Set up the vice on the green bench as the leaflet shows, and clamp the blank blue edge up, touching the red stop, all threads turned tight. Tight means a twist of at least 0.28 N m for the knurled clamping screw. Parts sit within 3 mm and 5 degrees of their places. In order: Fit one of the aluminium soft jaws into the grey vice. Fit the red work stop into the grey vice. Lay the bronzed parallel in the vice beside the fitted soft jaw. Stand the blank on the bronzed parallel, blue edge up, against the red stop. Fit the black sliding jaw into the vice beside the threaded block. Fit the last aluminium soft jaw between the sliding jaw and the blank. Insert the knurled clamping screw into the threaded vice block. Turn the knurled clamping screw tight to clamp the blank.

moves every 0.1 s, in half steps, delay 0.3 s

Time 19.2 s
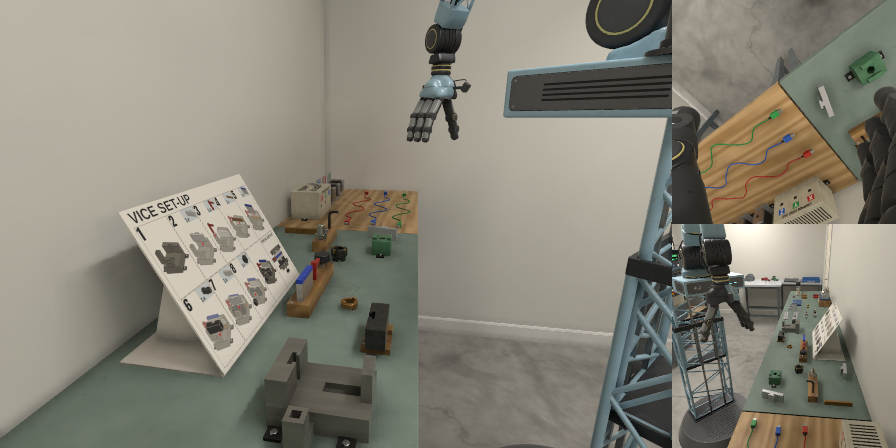C515 R581513570501600499421500438153t500408676i530590678m500590678r470590678e605349507

hold
Ri500503499r500503499
Ri500513494r500513494
Ri500520490r500520490
Ri500528482r500528482
Ri500522485r500522485
Ri500515489r500515489
Ri500508494r500508494
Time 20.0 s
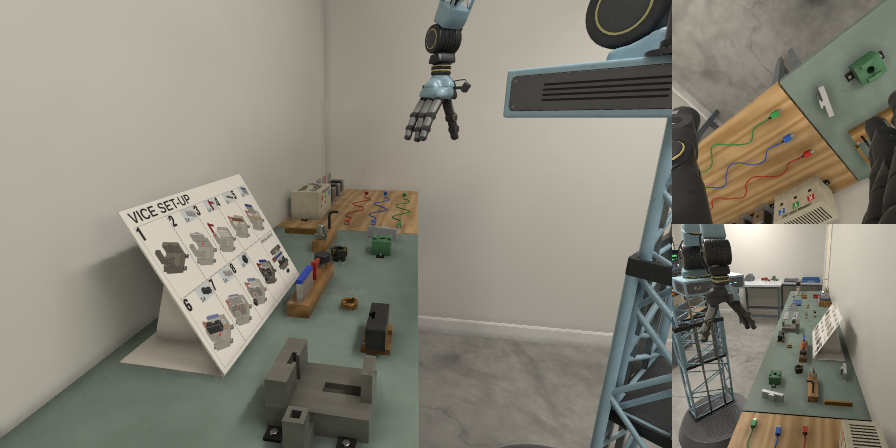C515 R581513570501600499421500438153t500408676i530609669m500590678r470609669e605349507

hold
hold
R494502501500494500500t500504500m500497500
R481504502500484500500t500507500m500493500
R471506504500474500500t500510500m500490500
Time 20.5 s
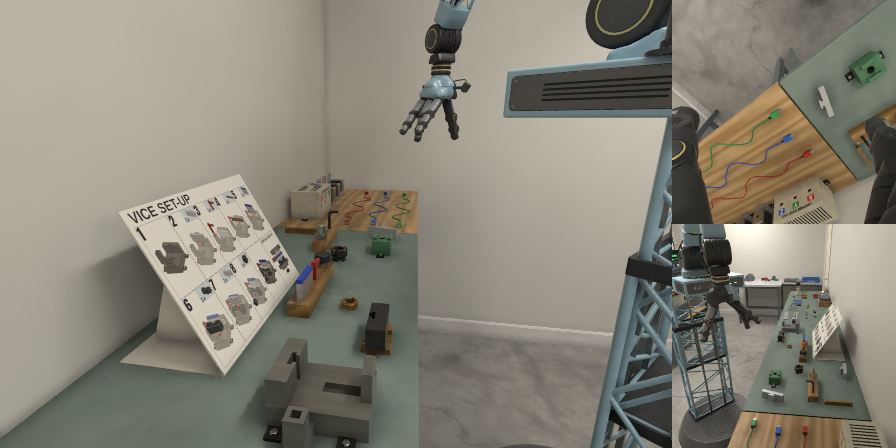C515 R581513570501600499421500438153t500407676i530625657m500590678r470625657e605349507

R464508505500468500500t500511500m500489500
R464508505500464500500t500510499m500490499
R466508506500462500500t500508499m500491499
R468508506500462500500t500506499m500497499
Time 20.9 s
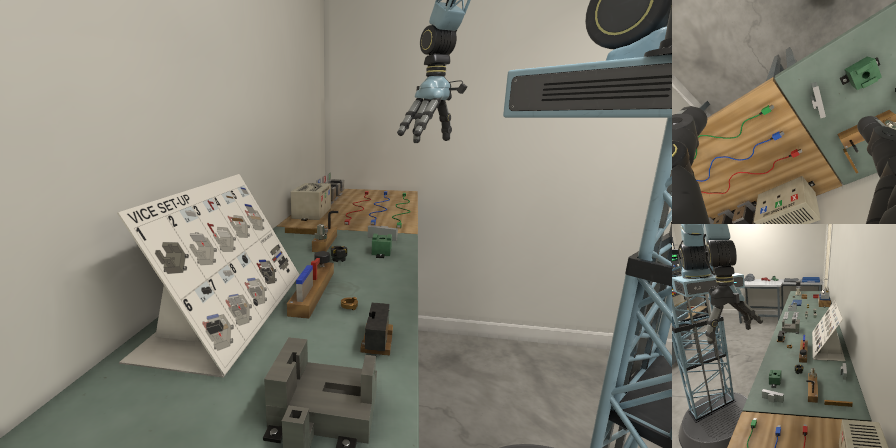C515 R574515571501600499436500423136t500419676i530625657m500578679r470625657e604351509

R471510504500462500500t500500501m500499500
R471510502502462500500t500505502i500497502m500484502r500497502
R473510503502462500500t500498500i500499500m500498500r500499500
R475510501500462500500t500502499i500501499m500501500r500501499
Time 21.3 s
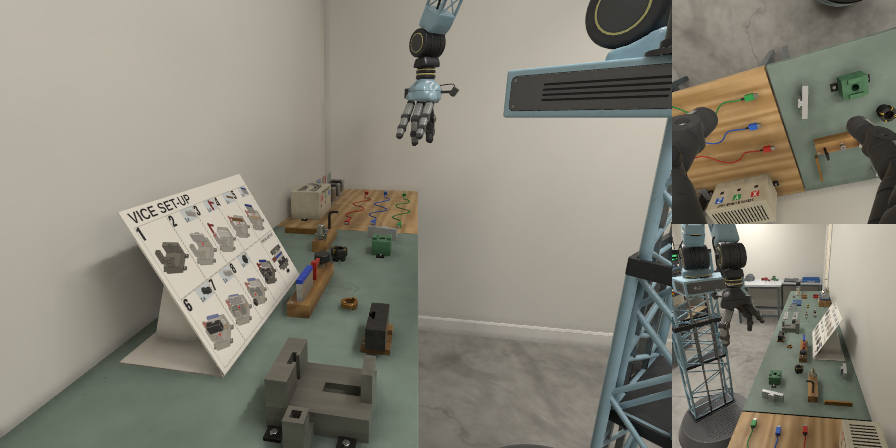C515 R568517572501600499460500408125t500424676i530625657m500572678r470625657e603354513

R475510503500464500500t500501499
R477510504500464502500t500502499
R477510502500462502500
R479512502500462500500e495512513
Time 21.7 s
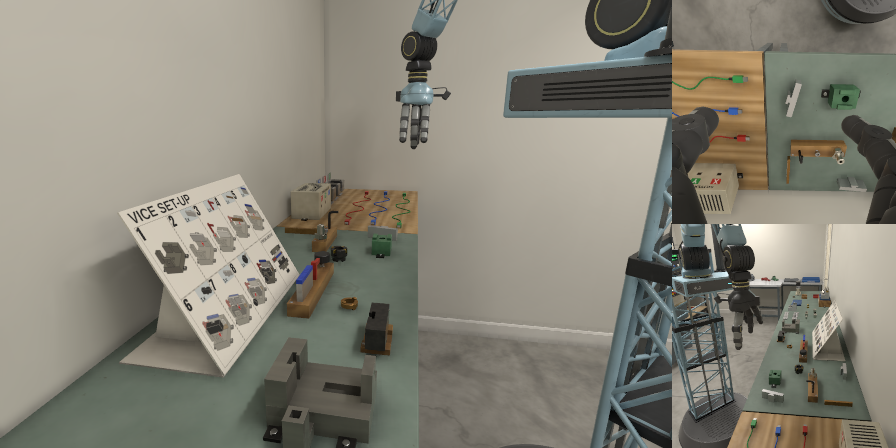C515 R562519573501600500487500401121t500426676i530625656m500570678r470625656e603356516

R477512502500462500500e491512513
R477512502502462500500
R479510502502462500500
R482512500500464500500
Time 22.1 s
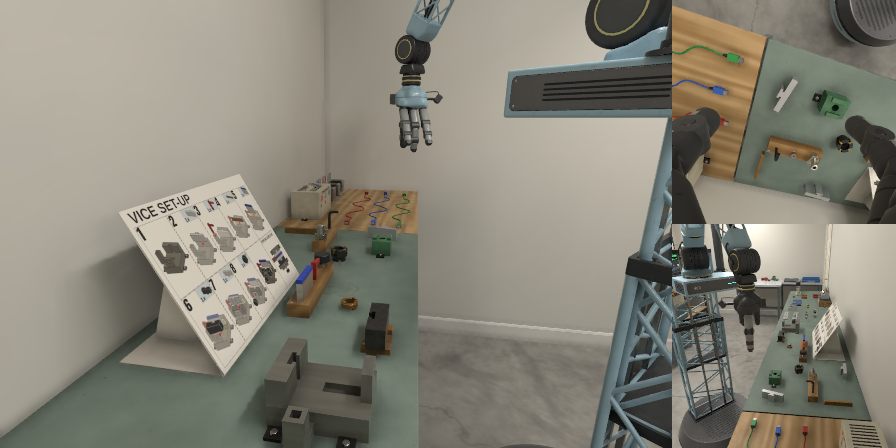C515 R558521573501600500513500401120t500427676i530625656m500570678r470625656e602359519

R481512502500464500500
R481512502500462500500e521518529
R482512500500462500500e535522540
R485514501500464500500e541526543
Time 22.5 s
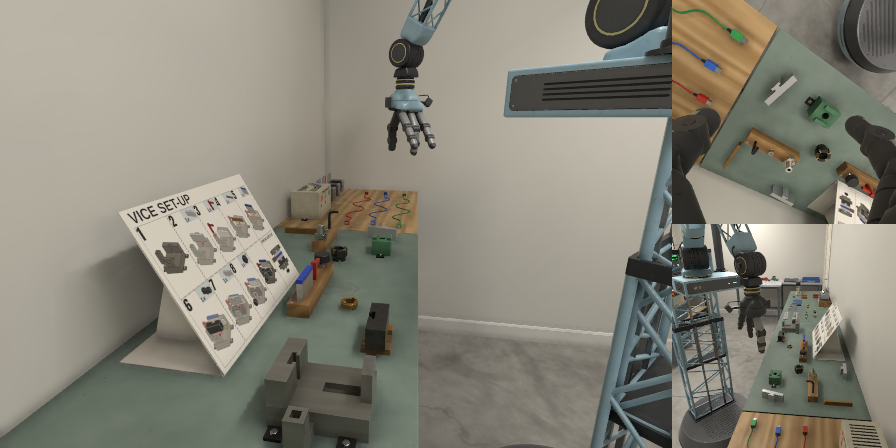C515 R553524574501600500543500410120t500427676i530625656m500570678r470625656e602362523

R483514503500462502500e541528543
R484514501500462502500e540532545
R484512501500462500500e542534545
R485514501500464500500e542538545
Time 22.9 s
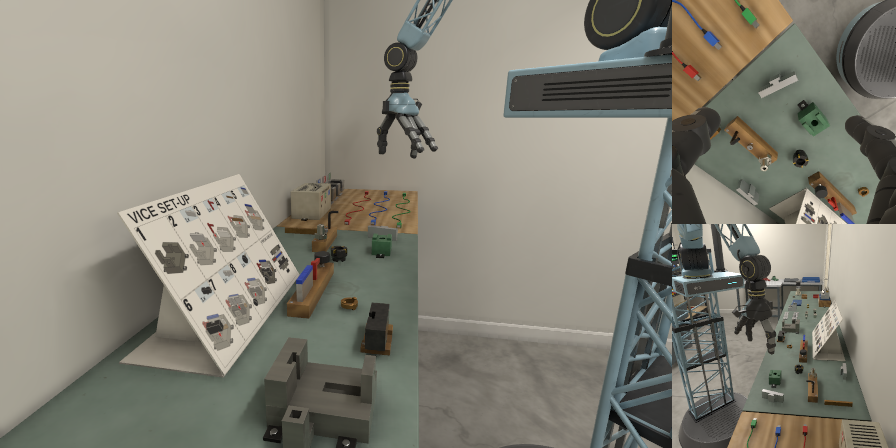C515 R550526574501600500565500424120t500427676i530625656m500570678r470625656e610367532

R484514501500464500500e544542545
R484514499500462500500e544546547
R486514499500462500500e546550546
R485514501500462502500e546556546
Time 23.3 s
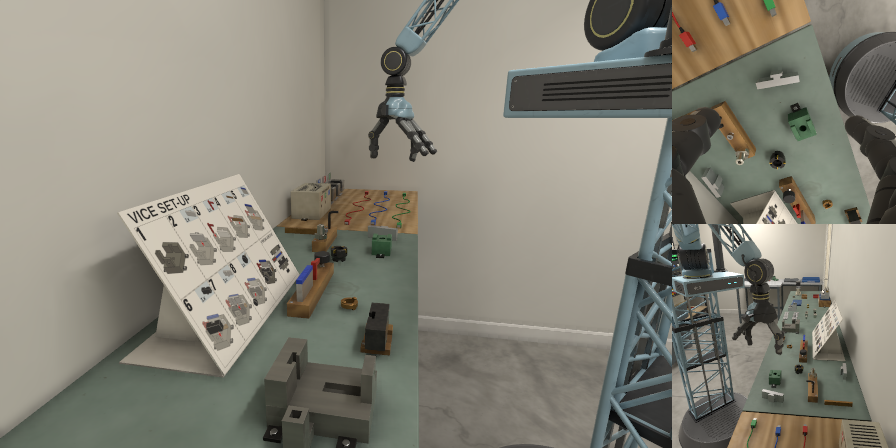C515 R546529574501600500583500445120t500427676i530625656m500570678r470625656e619375541

R485516501500462502500e548566548
R488512500500470500500e546566544
R492510498500482500500e542558537
R496506497500488500500e539552530
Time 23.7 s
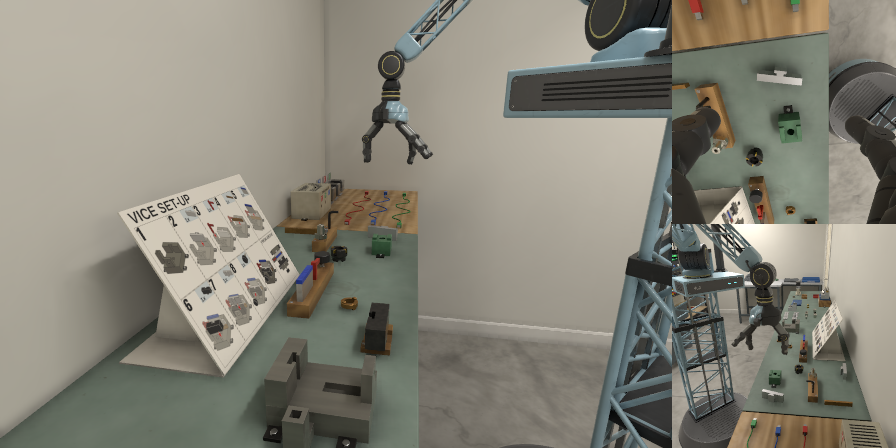C515 R543532574500600500596500471120t500427676i530625656m500570678r470625656e628388551

R496504497500490500500e539556528
R496504499500492500500e541564529
R496506499500490500500e546580534
R496506497500490500500e552600537
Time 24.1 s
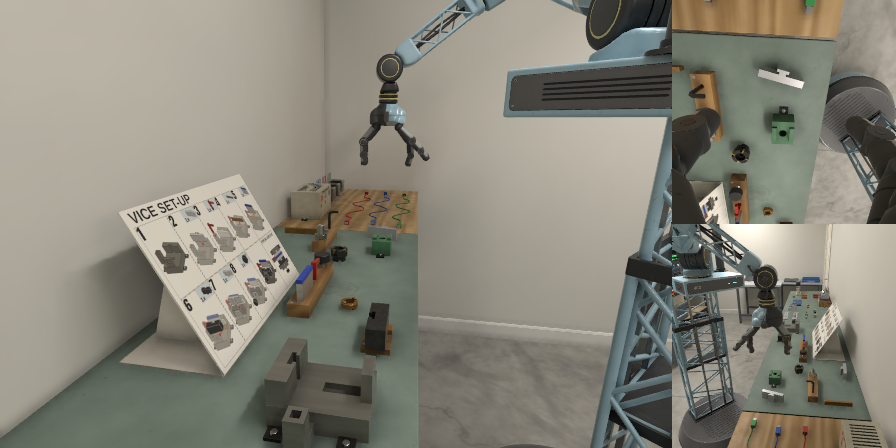C515 R541533574501600500599499483120t500427676i530625656m500570678r470625656e637400558

R498504502500492502500e549602530
R499502504e531564516
Re511526506
hold
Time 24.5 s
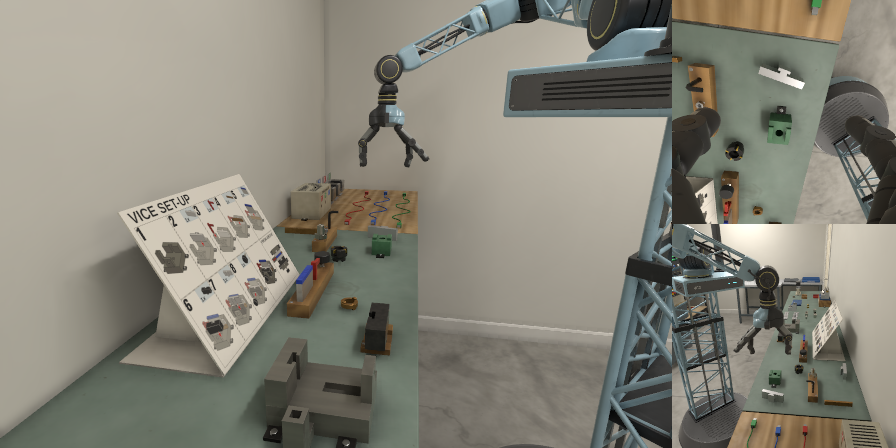C515 R540534574500600500599500490120t500427676i530625656m500570678r470625656e647419565

hold
R499504496500496500500e513546509
R497504495500494500500e525600517
R500504500e529622516
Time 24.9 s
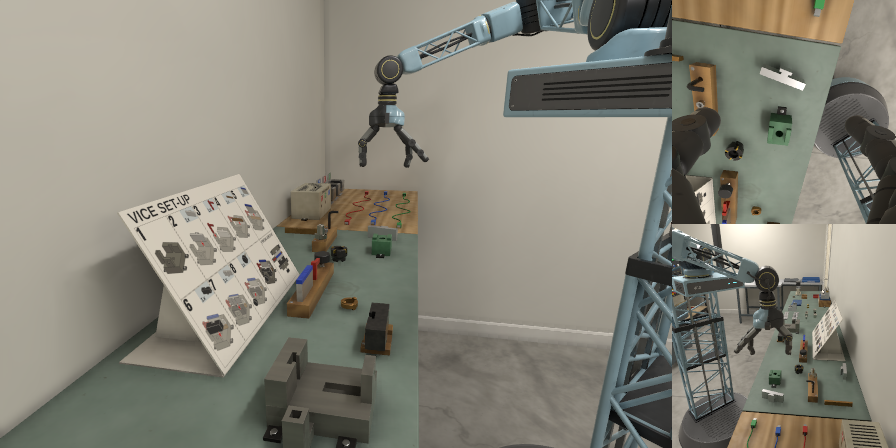C515 R540534574500600500599500490120t500427676i530625656m500570678r470625656e649423566

R501500504e521586508
Re512538502
hold
hold
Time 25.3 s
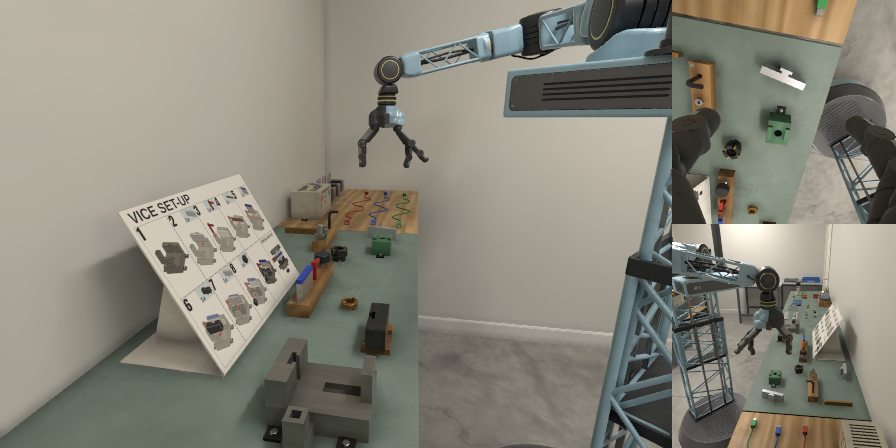C515 R540535574500600500600500492120t500427676i530625656m500570678r470625656e654443569

R502500500
hold
hold
hold
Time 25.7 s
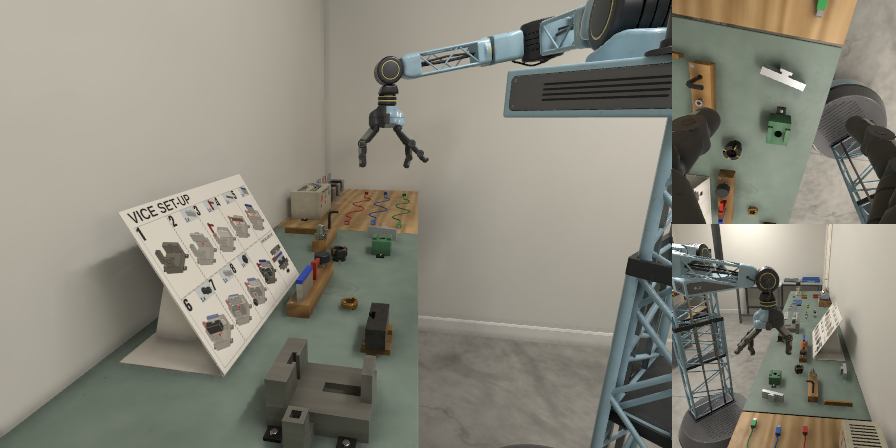C515 R540535574500600500600500492120t500427676i530625656m500570678r470625656e655444569

R500496500500502500500
R500472500502510498500e502484498
R500442498502522498500e503466496
R503412496502536498500e505444493
R507396495504548499500e508432489
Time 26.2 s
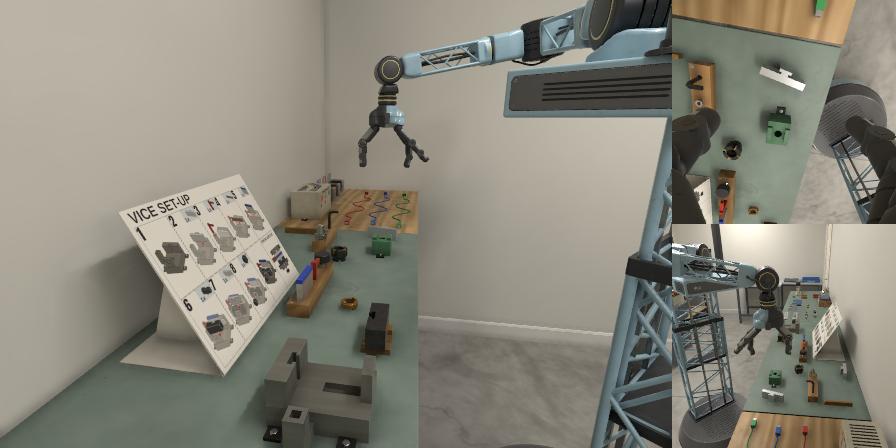C515 R540531574500600501599500487120t500427676i530625656m500570678r470625656e655442569

R511390496505558497500e503424486
R515392495505562497500e505422483
R524398492505564497500e510424480
R537410489505566495500e517424475
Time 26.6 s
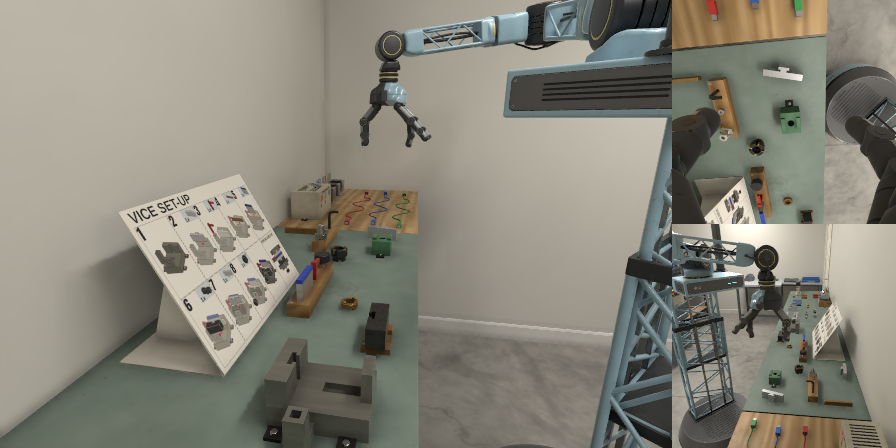C515 R542512573502600504590500456120t500427676i530625656m500570678r470625656e656428566

R554432484503566494500e530432473
R565456480501564494500e540446473
R563484482501558494500e537460477
R546508485501552494500e521476486
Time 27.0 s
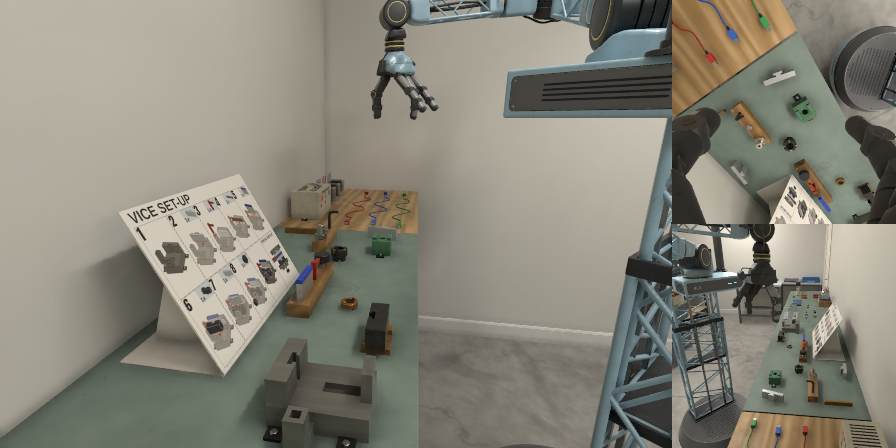C515 R550493571507600506559501419120t500427676i530625656m500570678r470625656e661412561

R505534493499552494500e483496503
R471554502499556494500e448508514
R454566507500560492500e431520521
R454568507500564492500e431528521
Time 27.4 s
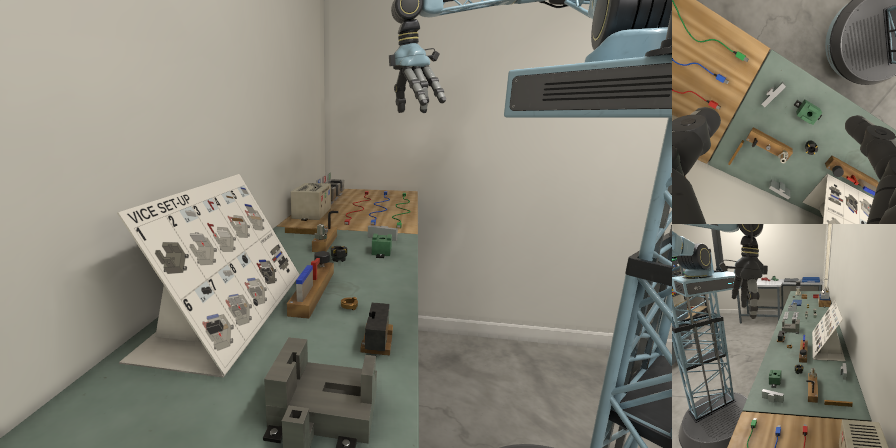C515 R559493568512599503521500402120t500427676i530625656m500570678r470625656e664407558

R462570507499566494500e439534521
R466574506499566496500e451540519
R470576506497566495500e460540517
R476578506497564495500e469544514
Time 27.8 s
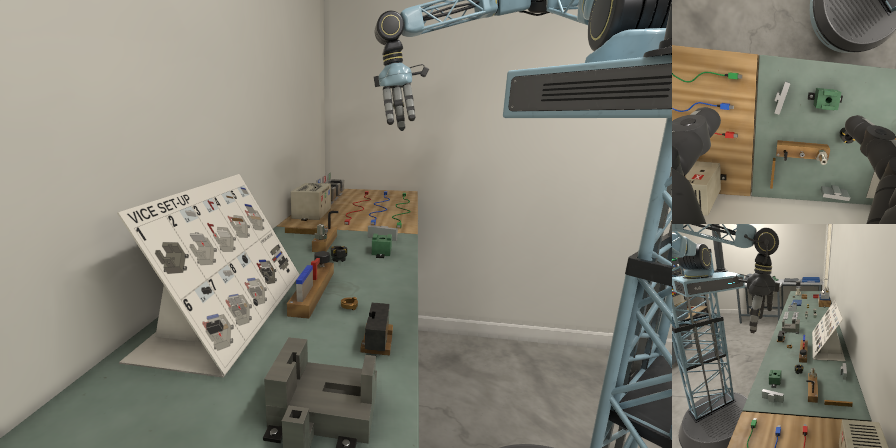C515 R549510569518598494467500405120t500427676i530625656m500570678r470625656e650412563

R480580506497564495500e477548514
R483582505496566497500e485550513
R487586506496566497500e491552513
R489588504494566499500e504554511
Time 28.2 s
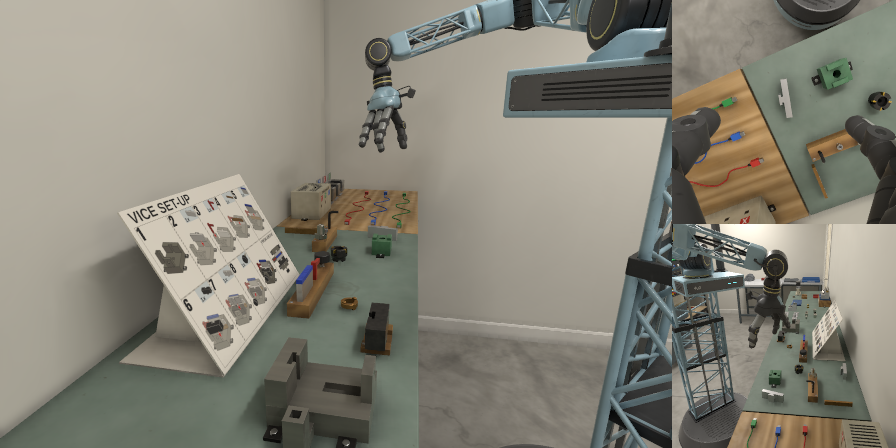C515 R543527570517597482427500432120t500427676i530625656m500570678r470625656e642422566

R491592504494566499500e508558510
R493596503496566499500e513558509
R494602501496564501500e519564508
R496606501495564503500e521566506
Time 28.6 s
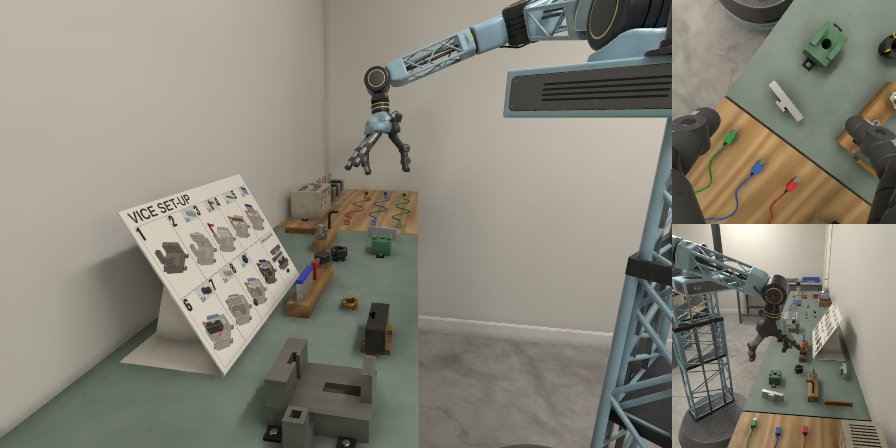C515 R541544571509596473405500470120t500427676i530625656m500570678r470625656e641434569

R500610502495560503500e526566503
R500610502495554503500e520568502
R500598500497544504500e518560500
R500578500499532504500e515550499
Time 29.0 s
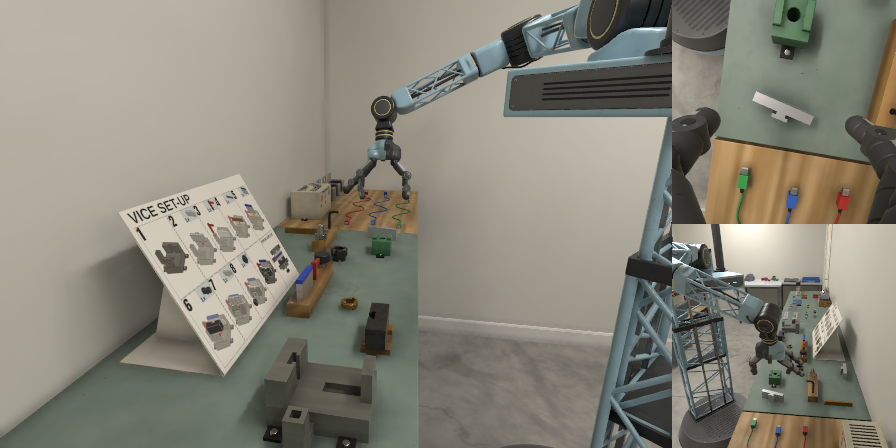C515 R540567571495595468401501517120t500427676i530625656m500570678r470625656e644448570

R502544500500518502500e506524499
R502514500e506508499
Re506498499
hold
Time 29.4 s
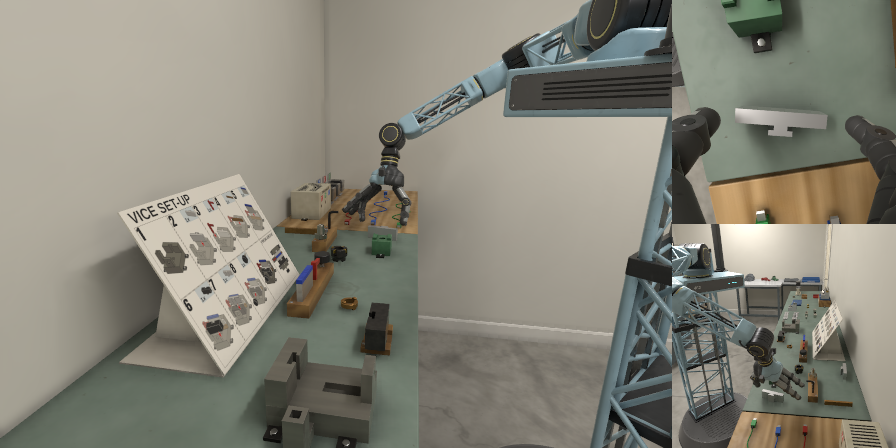C515 R539584571486594468409501541120t500427676i530625656m500570678r470625656e646458570

R500502500
R500512498
R503522496
R503528496
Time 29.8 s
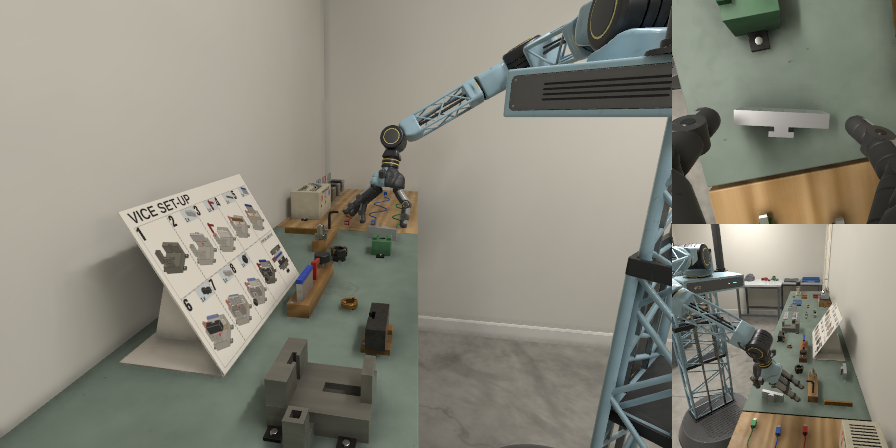C515 R539584571486594469409500541120t500427676i530625656m500570678r470625656e646458570

R500528498
R500518498
hold
hold
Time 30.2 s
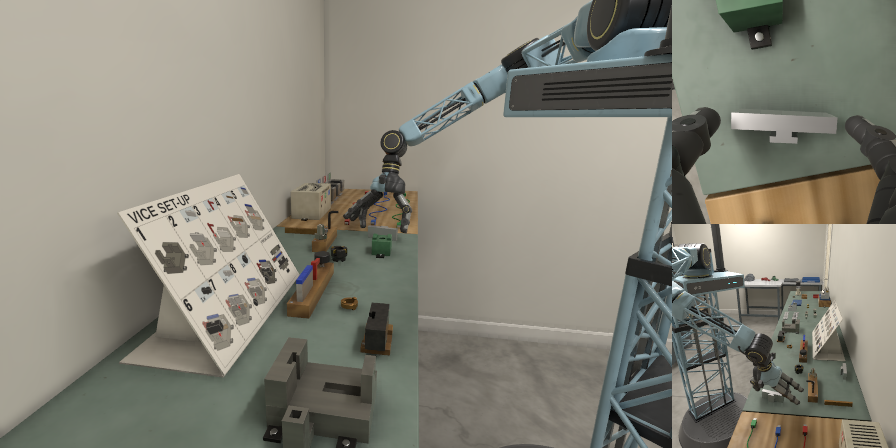C515 R540589571486594468409500541120t500427676i530625656m500570678r470625656e645461570

hold
Rt500503500m500499500
Rt500506500m500496500
R500500500
Rm500496500
Rm500496500
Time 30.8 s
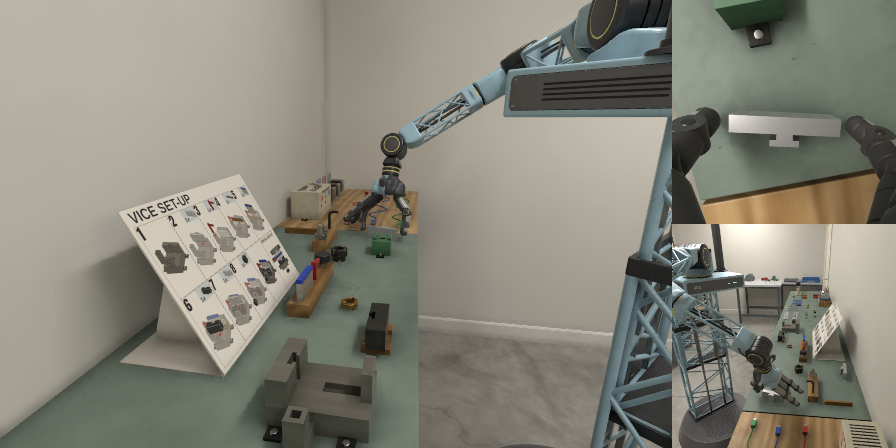C515 R540590570486594469409500541119t500428676i530625656m500570678r470625656e645462570

Rm500496500
R500500500t500502500m500495500
Rt500503500m500495500
Rt500504500m500495500
Rt500504500m500495500
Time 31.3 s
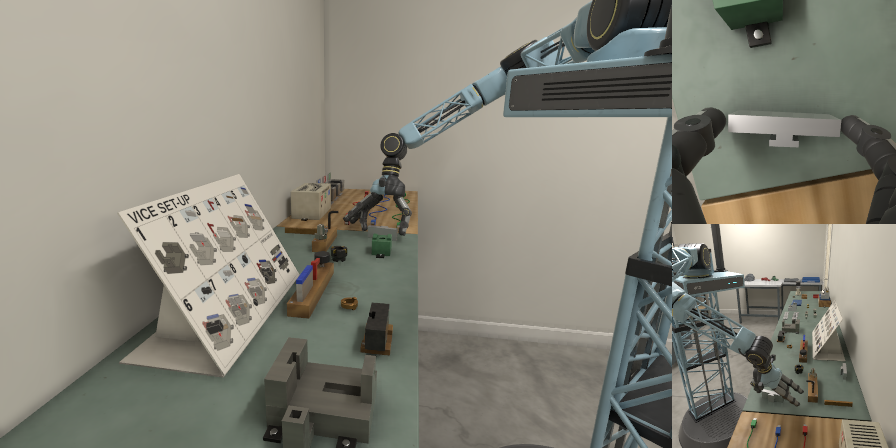C515 R540590570486594469409500541108t500433676i530625656m500563678r470625656e645462570

Rt500504500m500501500
Rm500501500
Rt500500501i500499501m500497500r500499501
Rt500505501i500495504m500488500r500495504
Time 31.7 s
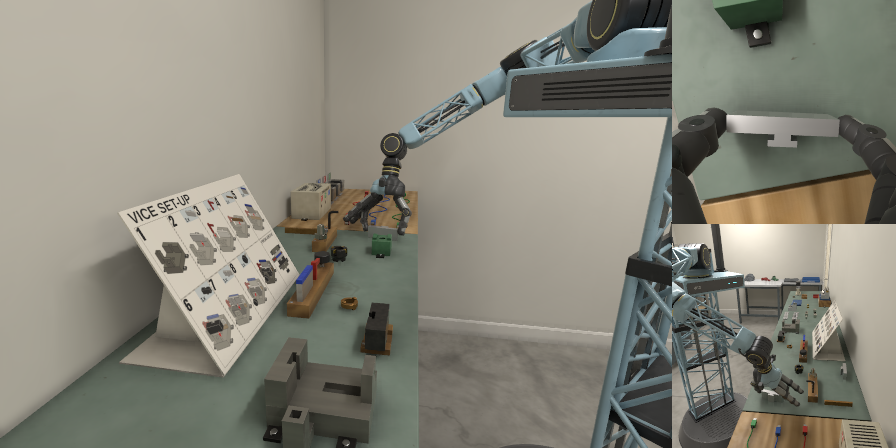C515 R540590570486594469409500541101t500436676i530625656m500560678r470625656e645462570

Rt500509500i500493506m500481499r500493506
Rt500512500i500493506m500480499r500493506
Rt500514500i500492506m500480499r500492506
Ri500492506r500492506
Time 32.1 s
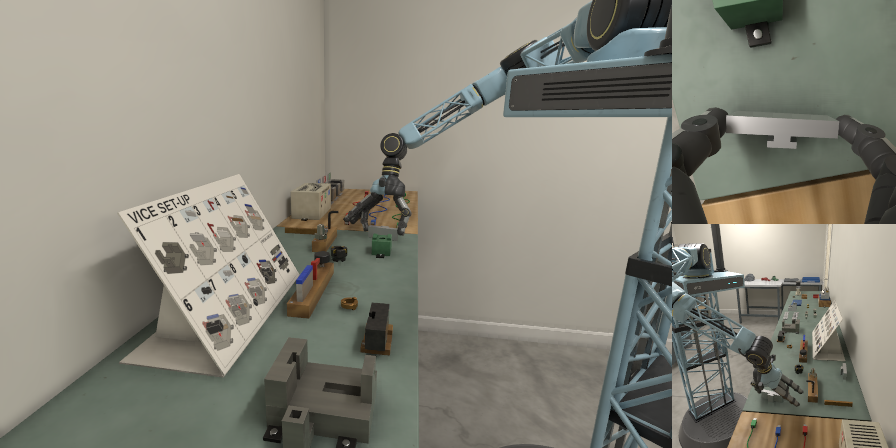C515 R540590570486594469409500541097t500437676i530621660m500557678r470621660e645462570

Ri500492506r500492506
Ri500492505r500492505
Ri500492505r500492505
Ri500492505r500492505
